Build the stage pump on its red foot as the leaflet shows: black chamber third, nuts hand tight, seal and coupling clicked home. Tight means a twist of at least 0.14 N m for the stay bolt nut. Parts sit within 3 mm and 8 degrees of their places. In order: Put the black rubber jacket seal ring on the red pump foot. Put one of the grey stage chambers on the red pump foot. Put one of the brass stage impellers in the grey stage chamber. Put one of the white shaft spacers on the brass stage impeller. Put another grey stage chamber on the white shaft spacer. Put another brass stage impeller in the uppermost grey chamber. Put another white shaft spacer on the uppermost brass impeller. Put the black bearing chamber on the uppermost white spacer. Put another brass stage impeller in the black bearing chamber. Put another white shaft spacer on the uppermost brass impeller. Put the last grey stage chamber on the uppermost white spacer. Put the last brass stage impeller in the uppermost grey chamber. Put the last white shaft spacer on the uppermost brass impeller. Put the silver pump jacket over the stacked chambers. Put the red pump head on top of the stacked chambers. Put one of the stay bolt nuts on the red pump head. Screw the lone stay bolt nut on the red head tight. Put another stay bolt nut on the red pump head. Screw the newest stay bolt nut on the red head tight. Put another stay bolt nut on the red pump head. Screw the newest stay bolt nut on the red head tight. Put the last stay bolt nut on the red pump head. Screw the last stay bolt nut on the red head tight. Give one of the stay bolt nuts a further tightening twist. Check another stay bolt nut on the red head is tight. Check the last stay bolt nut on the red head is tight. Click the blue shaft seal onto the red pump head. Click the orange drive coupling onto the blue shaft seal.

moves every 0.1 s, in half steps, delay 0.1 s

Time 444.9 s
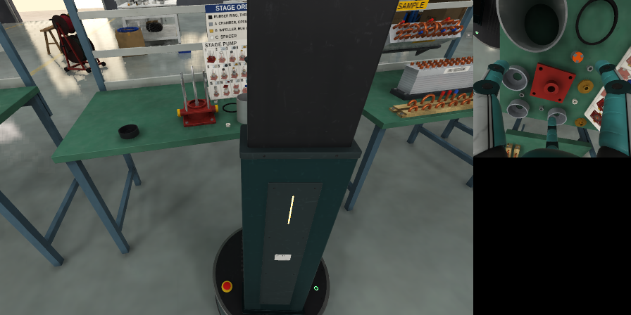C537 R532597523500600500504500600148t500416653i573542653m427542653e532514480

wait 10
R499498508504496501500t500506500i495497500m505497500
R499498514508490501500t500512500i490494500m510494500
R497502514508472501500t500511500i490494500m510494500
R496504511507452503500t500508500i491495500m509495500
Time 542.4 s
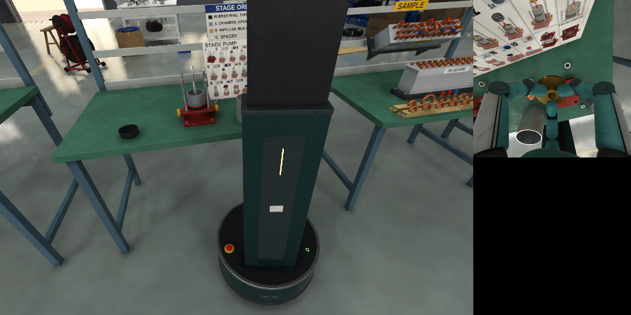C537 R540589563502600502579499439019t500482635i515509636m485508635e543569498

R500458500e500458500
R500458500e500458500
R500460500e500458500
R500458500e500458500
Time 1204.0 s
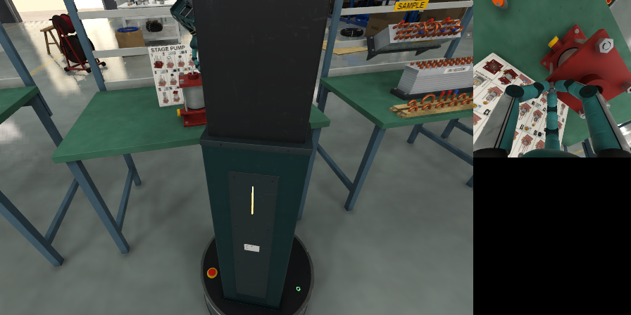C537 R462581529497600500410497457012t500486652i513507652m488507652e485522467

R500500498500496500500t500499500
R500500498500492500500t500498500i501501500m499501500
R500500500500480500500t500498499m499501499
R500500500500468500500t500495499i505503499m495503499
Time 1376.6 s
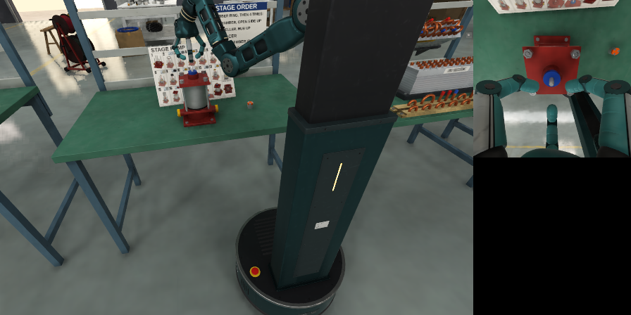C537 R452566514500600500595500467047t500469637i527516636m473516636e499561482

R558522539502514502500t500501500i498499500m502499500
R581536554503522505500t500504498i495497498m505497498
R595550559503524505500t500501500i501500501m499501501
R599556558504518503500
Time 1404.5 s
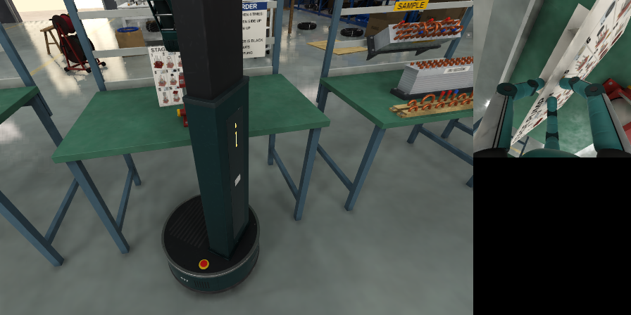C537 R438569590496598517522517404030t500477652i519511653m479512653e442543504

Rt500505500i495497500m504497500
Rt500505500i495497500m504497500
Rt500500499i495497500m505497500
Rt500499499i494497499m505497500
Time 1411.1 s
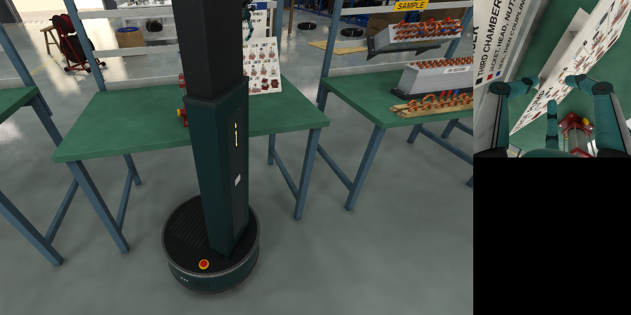C537 R507562605496598517523518404050t500466653i529517652m471517653e479513522

hold
hold
hold
R495496485t500495500i504503500m495503500
R486490467t500489500i509505500m491505500
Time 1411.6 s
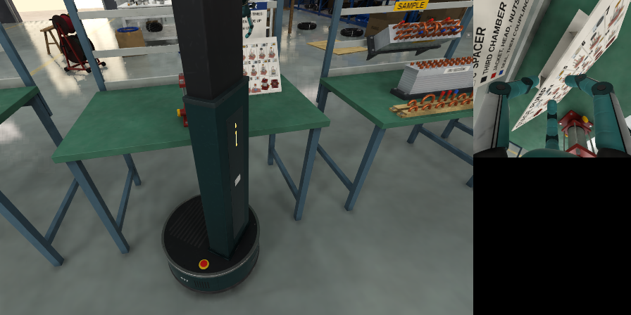C537 R507560605496598517522517404050t500466653i529517652m471517653e479512522

R476484443t500485500i513508500m487508500
R468478425t500484500i515509500m485509500
R464476414t500486500i514508500m487508500
R463476416
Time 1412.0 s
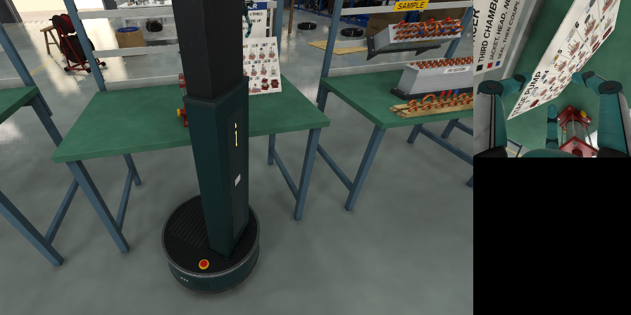C537 R502557595496598518522518404081t500451653i542524653m458524653e476525514

R472482436
R482490458
R492496478
hold
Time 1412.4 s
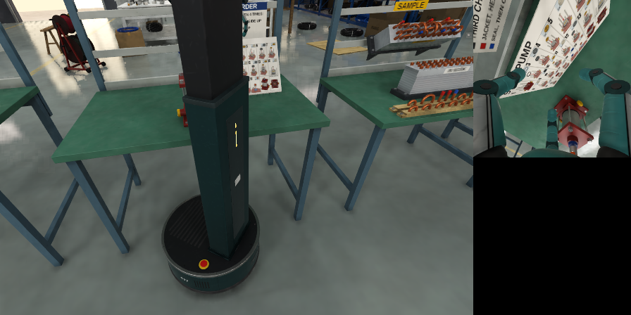C537 R496553581496598518522518404099t500442653i550529653m450529653e472534507

hold
hold
hold
hold
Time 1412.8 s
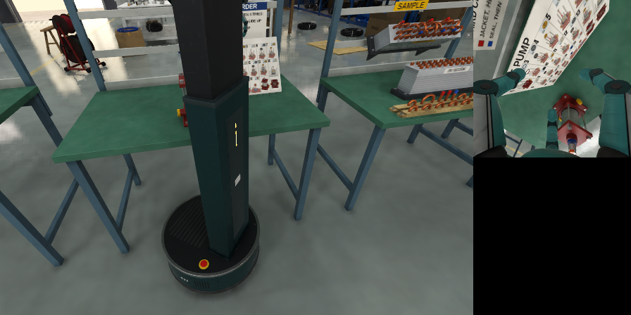C537 R496552580496598517522517404099t500442653i551529653m450529653e472534506

hold
hold
hold
hold
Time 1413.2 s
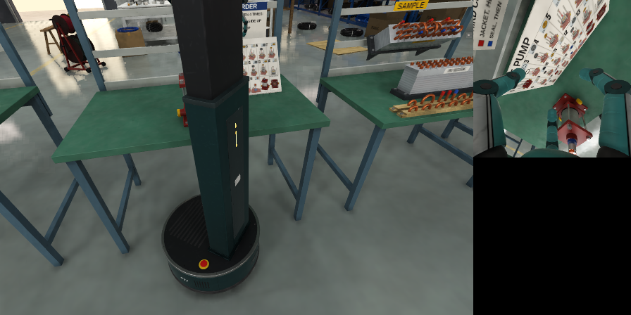C537 R496552580496598517522517404099t500442653i551529653m450529653e472534506

hold
hold
hold
hold
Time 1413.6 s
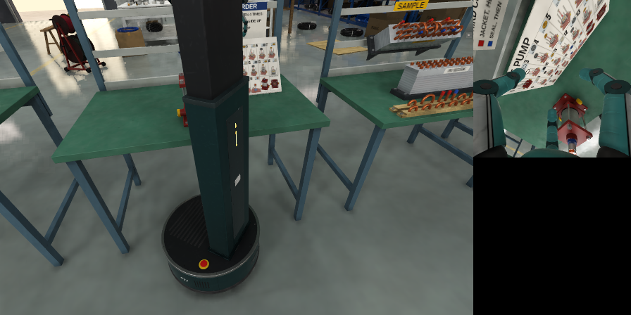C537 R496552580496598517522517404099t500442653i551529653m450529653e472534506

done
